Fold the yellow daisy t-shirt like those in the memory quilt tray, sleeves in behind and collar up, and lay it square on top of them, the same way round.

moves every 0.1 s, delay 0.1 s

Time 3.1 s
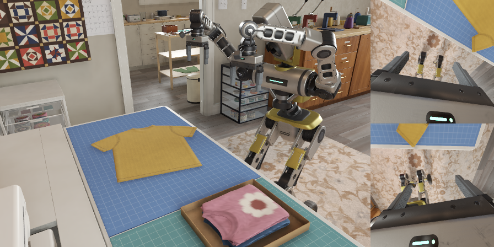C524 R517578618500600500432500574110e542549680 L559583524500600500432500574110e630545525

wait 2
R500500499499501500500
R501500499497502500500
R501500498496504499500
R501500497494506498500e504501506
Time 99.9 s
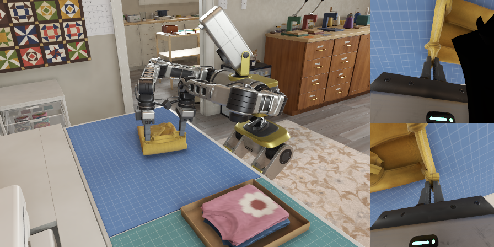C524 R460631516494599490525492403008e467578593 L494631525484599501477496597008e545574465

R496487516498500499500 L495486517
R495488517498500498500 L496487517501500500500
R495488517 L495488517501500499500
R495489517498500499500 L495490517502500499500
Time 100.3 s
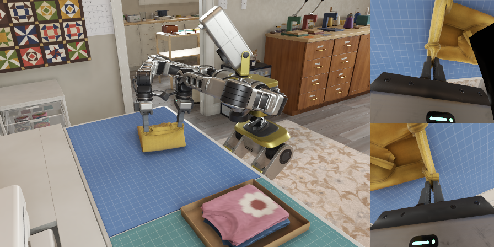C524 R458625524496599487524489404008e465576601 L493625533484599502476494597008e541571470

R495490518498500499500e497496522 L495491517502500500500
R495492518498500498500e498496521 L495492518
R495494517 L495493518502501500500
R494495518498500499500 L495495518
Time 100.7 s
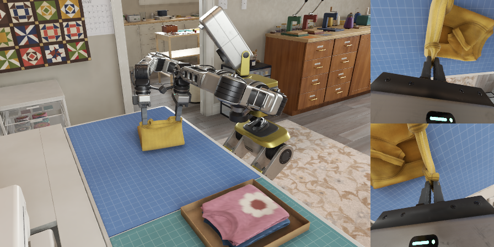C524 R456621531498599484524485404008e464574611 L490621540485599505477492597008e537569475

R495496518498499499500 L495497518502500500500
R495499519498499498500 L495498518
R495501518498500498500 L495500518502500500500
R495502518 L495501518e492498513
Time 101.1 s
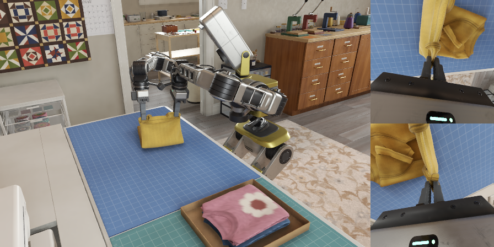C524 R454620540500598481525482405008e463576620 L488620548485599507477489597008e533568481

R495502518498500499500 L495503518501500500500e492498513
R495504518498500498500 L495504517502501500500e491500513
R494506517498500498500 L494506517
R495507517498500499500 L495508517502500500500
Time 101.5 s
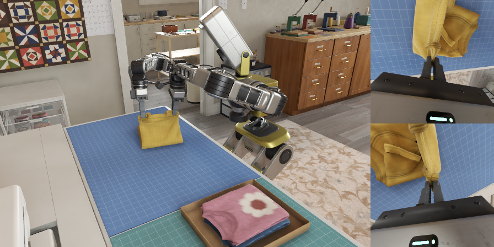C524 R452622548502598478524478405008e463578629 L486622556485598510477487597008e529568487

R495508517498500499500 L495508518
R495510517 L495509517501500500500
R495511517499500499500 L496511516502500500500
R496511516498500499500e504506519 L496511516
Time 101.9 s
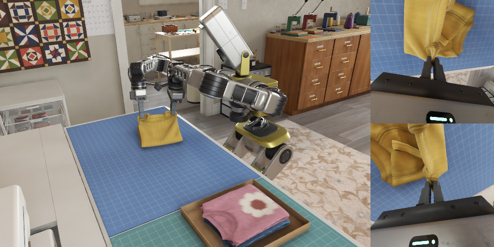C524 R450626555503597475524475406008e464582638 L484626564486598512477485596008e525570493

R496511516498500499500e504506517 L495511516501501500500
R496511516498500499500e504508516 L496512515501501500500
R496513515498500498500e504509515 L496513514502500500500
R496513514e504508514 L496512514
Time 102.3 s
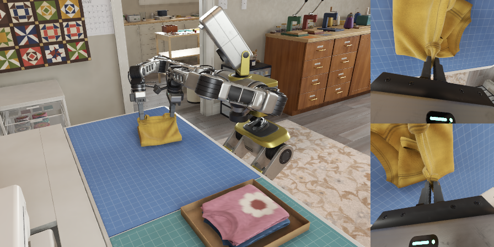C524 R448631562505596472524472407008e466585646 L483631571486598514478484596008e522573498

R496513514499500499500e504507512 L496512514501500500500
R496512513498499499500 L496512514
R496512513 L496512512501500500500
R496511512499500499500 L497512511502500500500
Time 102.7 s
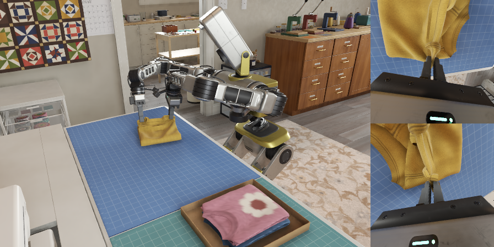C524 R447636569507595470524469408008e468589652 L481636577486598515478482596008e519576503

R497511511 L497511511
R497511510499500500500 L497510511
R497510510499500500500 L498510510501500500500
R498509509499500499500 L498509508
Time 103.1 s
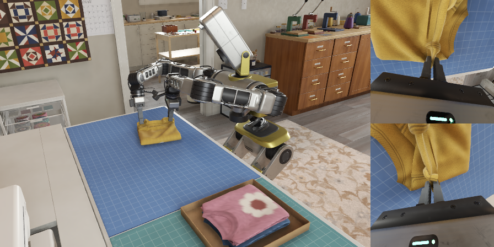C524 R445641573507595469524468408008e470592656 L480641582486598517478481596008e517579507

R498508508499500499500 L498508507
R498507507 L498507507
R498506506499500500500 L498506506501501500500
hold
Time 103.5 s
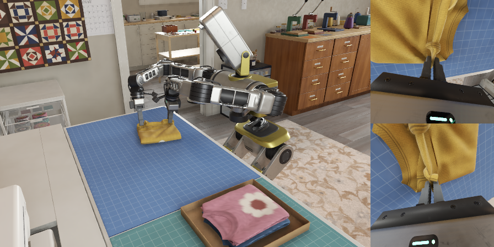C524 R445645577508594467523466409008e472594659 L479645585486598517478480595008e516582510

L500501501
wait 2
L500500499
R500501500 L501500497
R500501499 L501500496
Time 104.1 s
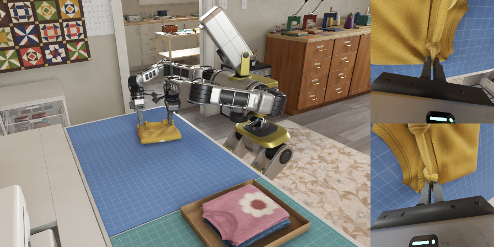C524 R444645577508594467523466409008e472594660 L479645586487597518478479595008e516582511

R500501499500500500510 L501501496500499500511
hold
hold
hold
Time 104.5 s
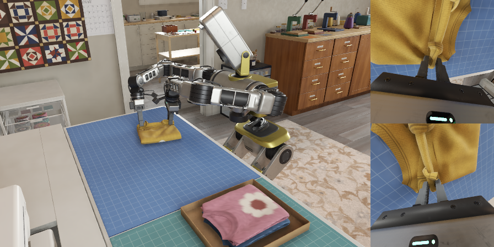C524 R444645577508594467523466409018e472594660 L479646584486597518477479595019e516582509

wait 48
R500500501
R499500504 L499500503502501501500
R499500507 L498500507504501501500e500498501
R498500508 L497499509504500501500e500500501
R498500508 L497499509504500501500
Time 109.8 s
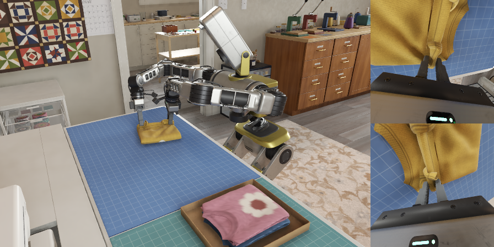C524 R444645579508594467523466409018e473594661 L479646586486597521479476595019e516582509

R497500508 L498500509504501501500
R498500508 L498500509504501501500
R498501509 L498500509505500501500
R498501508 L498500508505500502500
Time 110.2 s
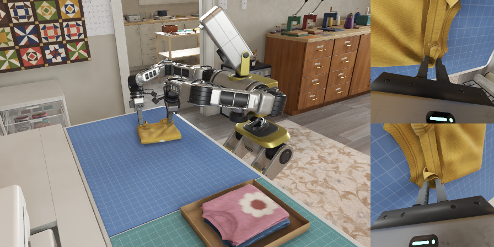C524 R443645582508594467523466409018e474595663 L478645590485595527480470593019e515584510

R497500508 L498500508504500502500
R497500508 L498500508504500501500
R498500508 L497500509505501501500
R498500508 L497500509505501501500
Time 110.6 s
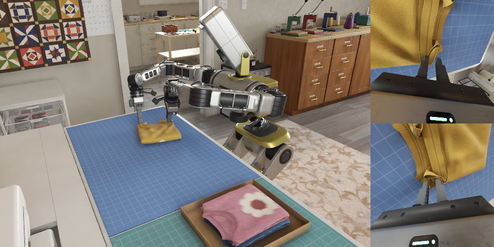C524 R442646586508594467523466409018e476595665 L477645594483593533480464591019e515586509

R498500508 L497500508504500501500
R498500508 L498499508504500501500
R499496505502500500500 L499496505
R499492501504500501503 L500493501
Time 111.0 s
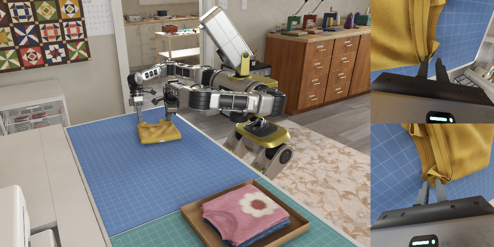C524 R441646590508594467523466409018e478596667 L476645597482590540481457588019e515588510

R500490498505500501500 L500490498
R501489497505500501500 L501490497500500500503
R502489494506500502500e494490491 L502490494
R503489492507500502500 L502489492
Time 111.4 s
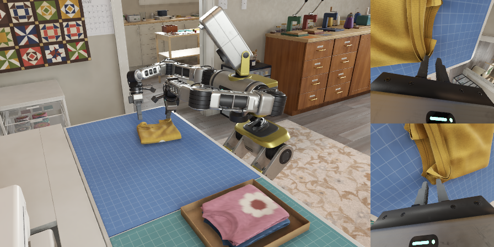C524 R441641589507596473523472407021e476594665 L476641597482590540481457588021e515587509

R503489489507500502500 L502488489
R504489487507500502504 L503489487500500499504e505491488
R505489483508500502500 L505490483
R506490481508500502500 L506491481
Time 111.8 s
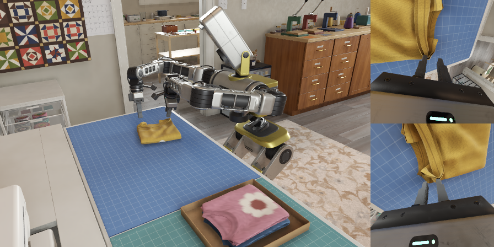C524 R443637585504599484524483404025e472590658 L477636592482590540481457588026e516584504

R506491478508500502500 L506492478
R507492476508500503504 L506492476500500499504
R508493473509500503500 L506493474
R509495472509500502500e492485462 L507495473
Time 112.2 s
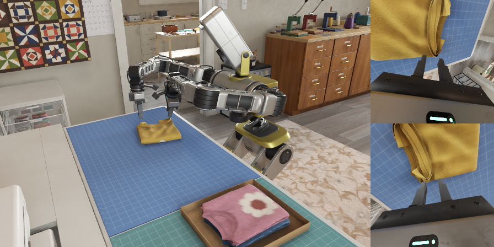C524 R445632575501600496524496403029e466585646 L479632583483590540481457588030e520582495

R509496471508500502500 L508496472
R509496471508500503504 L508497471499500499504
R509498472509500503500 L507498471
R509499473509500502500 L507499472
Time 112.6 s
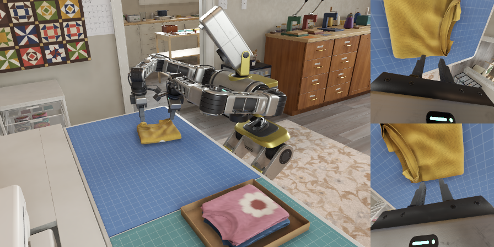C524 R449630562497599510524510404033e463579628 L483630570483590540480457588034e525582484

R509500473508500502500 L507500474e515500480
R508501475507500502503 L506501476500500499503e515499482
R507502477507500502500 L506502478e514503483
R507502480507500502500 L505503479e513504485
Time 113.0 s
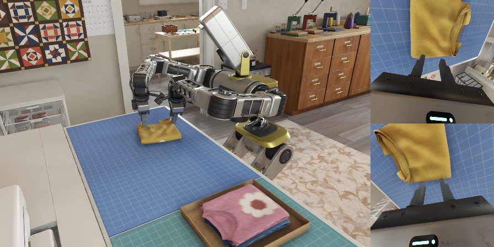C524 R453630550494597523524524406036e463577609 L485630558484590540480457588037e531583475

R506503482507499502500e510495469 L504503482
R505504485507499502503e512492472 L504503485500500500503
R504503487506500502500e511495476 L503503487
R503503489505500502500e509499480 L503504489499501499500
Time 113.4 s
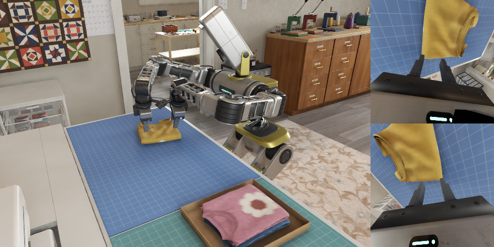C524 R455632542492594534523535409039e467575595 L487632550484590540480457588040e537584468

R503504492504500502500e508499484 L502504492
R503504495504500501500e507499487 L501503494
R501502497
L500501499
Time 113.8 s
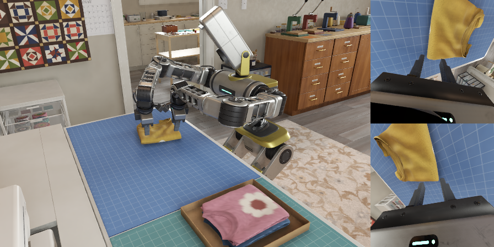C524 R456633538490591541522542412039e470575587 L488633546485591539481458589040e539585466

hold
hold
R500501501 L500501501
R500503502 L500503502
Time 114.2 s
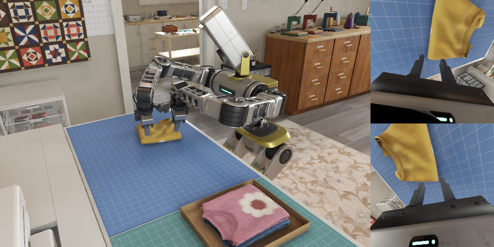C524 R456633538490591541522542412039e471575586 L488633546485591539480458589040e539585466

R499506503 L499506503
R499508503 L499508504
R499510504501500499500 L499510504
R499512505501500498500 L499512505500500501500
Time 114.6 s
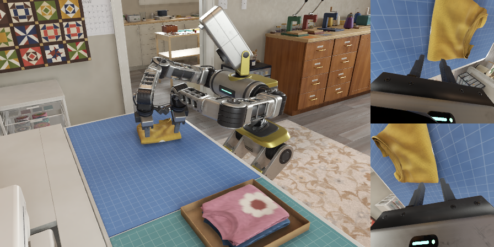C524 R456636539490591541522542412039e470576587 L488636547485591539480458589040e538586467

R499514506 L499513507
R499514506500500499500 L499514507
R498514506500500498500 L498515507
R498514506 L498514507
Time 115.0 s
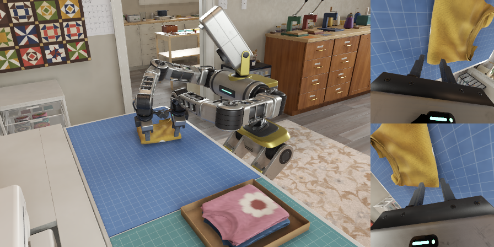C524 R456642542492591542523542413039e468579589 L487642550484591539481458589040e536589468

R499514506501500498500 L499513506500500501500
R499512506 L499512505
R499511505500500499500 L499511505
R499509504500500499500e499501502 L499509505
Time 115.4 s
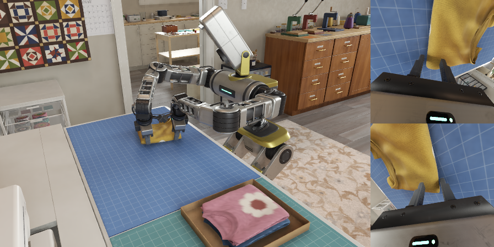C524 R455648544495590543525543413039e466583591 L487648553484590539481458589040e534592470

R500506503 L499507503
R500503501 L500504502
R500503501 L500502501
hold
hold
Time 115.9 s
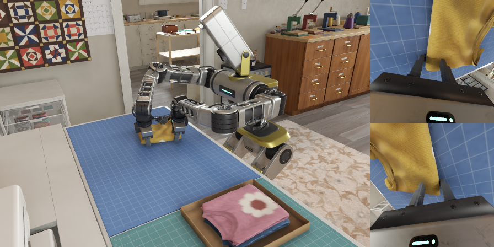C524 R455650545495591542525542413039e466583592 L486650554484591539481458589040e533594471

R500502502 L499501503
R500501503501500499495 L499501504500500500495
L499501504
R500502502500500500490 L499502503501500500491
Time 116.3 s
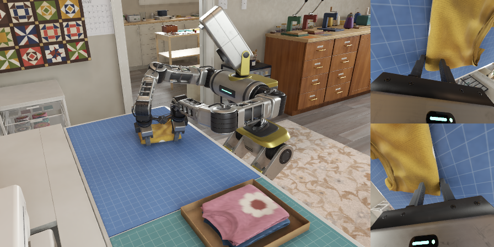C524 R455650546496590543525542413034e466583592 L486650555484591539481459589035e532593471

hold
R499501500500500500493 L500502501500500500493
R499501500
R500502500 L500502500
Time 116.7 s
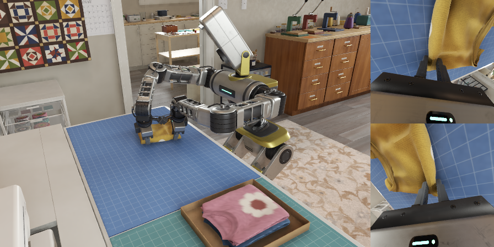C524 R455651546496590542525542413021e466583592 L486651555484591539481458589022e532594472

R500501500500500500493 L500501500500500500492
R500501500
R500501500500500500493 L500501500500500500493
R500500500500500500493 L500501500500500500493
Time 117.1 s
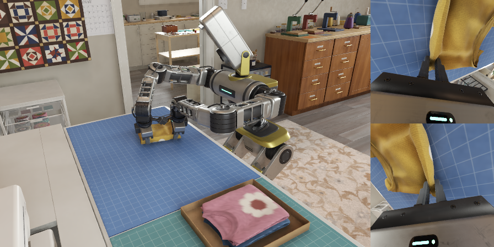C524 R455651546496590542525542413009e466583592 L486651555484591539481458589010e532594472

R500500500500500500495 L500502499500500500495
R500500500500500500495 L500501499500500500495
hold
L500502499
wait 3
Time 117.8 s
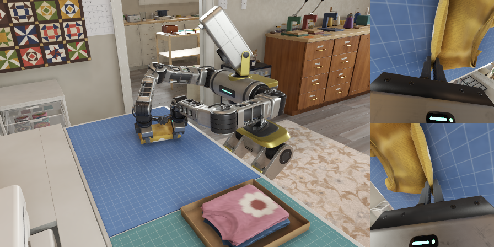C524 R455651546496590543525542413008e466583592 L486651555483590540481457588008e532594472

R500500500 L500500499
R500498500 L500498499
R499495501499500499500 L500495500498500500500
R499492501 L500492501
R500488502498500499500 L500488502498500499500
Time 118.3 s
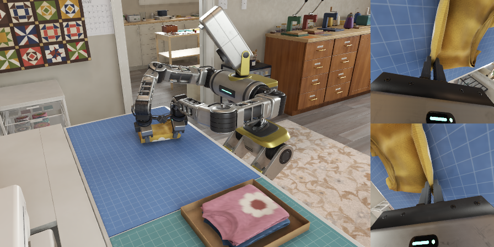C524 R455649546496591542525541412007e466583593 L486649555483591538481459589008e532593472

R500486502 L500486502498500499500
R499484503498500499500 L499483503498500500500e498485505
R499482503497501499500 L499481502497499500500
R499479503497501499500 L500480503497499499500
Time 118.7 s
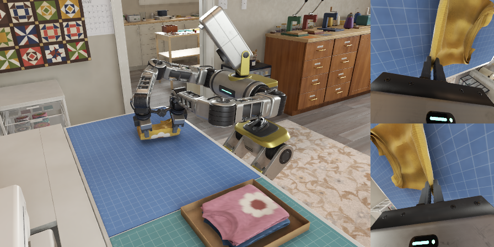C524 R455643547497592539526538411007e465580596 L486643556484592535480462590008e531588474

R499478503497500499500 L499479503497500499500
R499477503497500498500e502486510 L499476503496500500500
R499476504497500498500 L499475504496500499500
R499474504496501498500 L499474504496500499500
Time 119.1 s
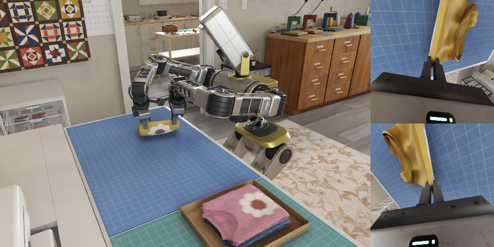C524 R454633549499594534526533409007e465575601 L486632557484594530480467592008e530581477

R499474504496501498500 L499474504495500499500
R499473504496500498500 L499473503495499500500
R499473504495500498500e505484511 L499473504495499500500
R499472504495501498500e507480511 L499473504495500499500
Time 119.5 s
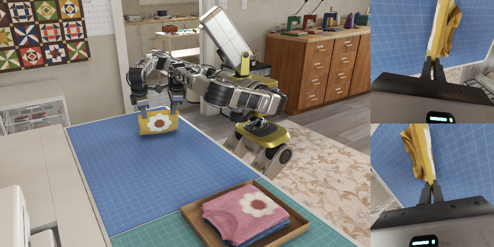C524 R454621551502596528526526407007e466571606 L485621559485596523479474594008e529574483

R499472504495501498500e506484510 L499473504495500499500
R498473504495500498500 L499473503494499499500
R498473504495500498500 L499473504494499499500
R499474504495501498500 L499474504494500499500e502481519
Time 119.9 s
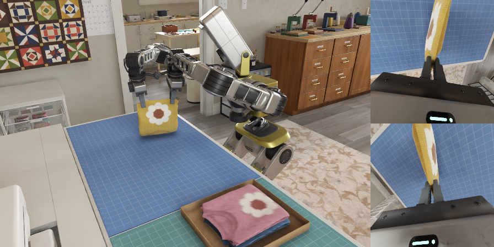C524 R453608553505598520526518405007e469564610 L485608561486598515478483596008e528566490

R499475504495501498500e506488508 L499475503494500499500
R499476504495502497500e508485508 L500476502494500500500
R499477503495503498500e506489507 L500478500495501500500
R500479501494504498500e504494506 L501479497495503499500
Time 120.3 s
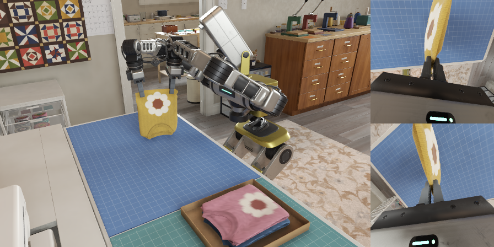C524 R453597554509599512524509403007e471559614 L485597562486599506478491597008e529558498

R500481500494506498500e503495506 L501481495494505499500
R501483500495508498500 L502483492494507500500
R501485499495509498500 L503484489494508500500
R501487498495510498500 L503487487494509500500
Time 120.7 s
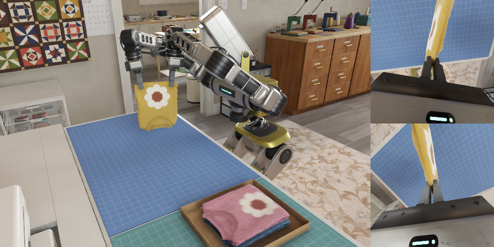C524 R453589554512599502514501401007e473556616 L485589559487599499486500599008e531554502

R502489498494512499500 L503490486494510500500
R503493497494513499500 L504493483494511500500e509493493
R504496496495514499500 L504495481494512501500e513491490
R504497495495515499500 L504497480495513501500e512495486
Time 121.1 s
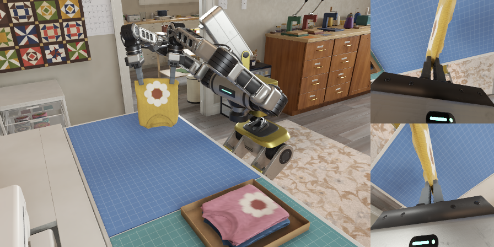C524 R454585553513599492496492400007e473555620 L487585552486599492502508600008e533552500

R505499495495515500500 L504499479495514501500e509500483
R505500495496516500500 L503500478495514501500e507503482
R506500495496516500500 L502500478496515501500e508503481
R507500494496516500500 L502500477496515501500e513500481
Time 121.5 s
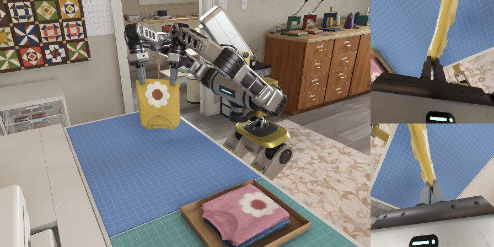C524 R456584551510598482472485405007e474555624 L488584542482598489523516596008e538551493

R507500494496516500500 L502500477496515502500e516498482
R508500494496516501500 L502500478497515502500e514501481
R508500494497516501500 L501500479497515501500e511505481
R508499494497516501500 L500500479498514501500
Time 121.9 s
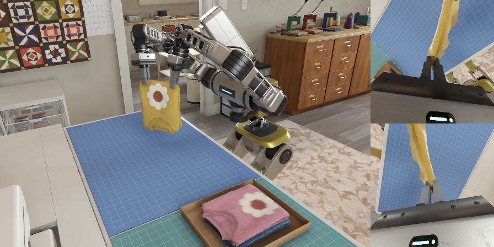C524 R460585548503597474450479416007e476553628 L488584532476596489544521587008e543551485

R508500494497515501500 L500500480498514502500
R509500494498514501500 L500500481498514502500
R509500494499514500500 L499500482499513501500
R508499494499513500500 L499500484499512501500
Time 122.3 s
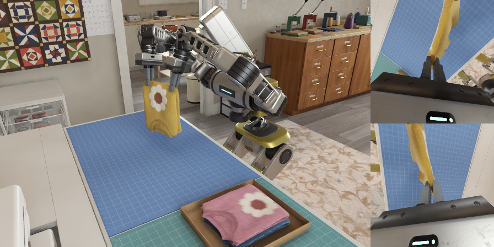C524 R464585545496596471433476430007e478551630 L488585524471595492561525575008e547555477

R507500494499511501500 L499500485499511501500
R507500495499510501500 L499499487500510501500
R507500495499509500500 L499500489500509500500
R505500496500507499500 L499500491500507500500
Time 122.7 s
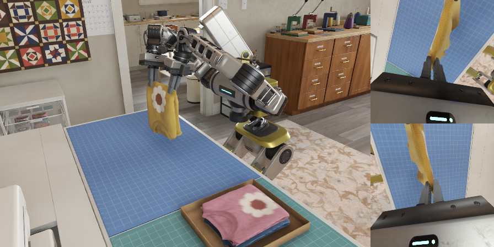C524 R467584543490595471422474443007e481548629 L487584517469595497573526564008e549559471

R504500497500506500500 L499500493500505500500
R503499498500504500500 L499500495500504500500
R502499499500502500500 L500500497500503500500
hold
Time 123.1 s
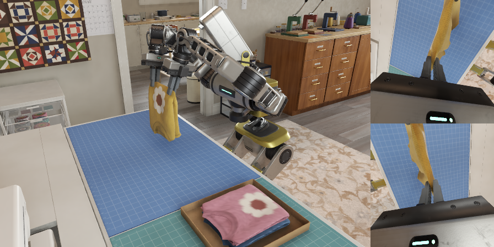C524 R468584541488595472418475449007e482546627 L487584515469595499577526558008e550561469

R500500500500501500500
R500500500
hold
hold
hold
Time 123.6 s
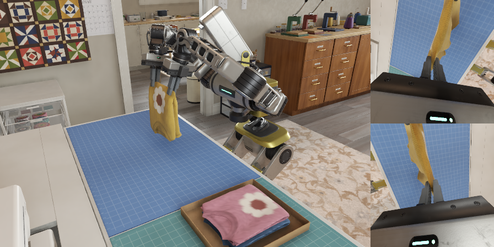C524 R469584541488595472417475450007e482546627 L487585514469595499578526558008e551561468

hold
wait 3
B499500503
B498500510
B498500517
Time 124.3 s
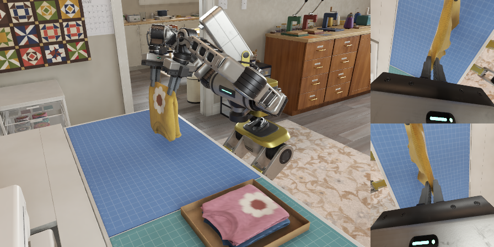C524 R469584541488595472418475449007e482546627 L487585514469595499577526558008e551561468

B497500523
R500500499 L500500499 B496500530
B494500537
B493500543
